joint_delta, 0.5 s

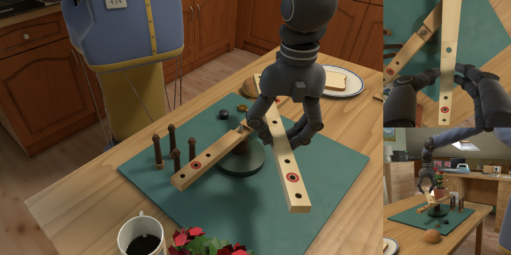R joints 124 0 -126 82 -58 38 107, 826 131 169, 0 2 -100, 41 91 2, 26, tips 0 -24 175, 15 24 177, -15 24 177. Torso joints 513. Camera 1164 -199 577, -70 28 -65, 39 92 -2

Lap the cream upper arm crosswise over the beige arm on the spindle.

R549495460561581534204485t500525489i500481493m500480493 T499
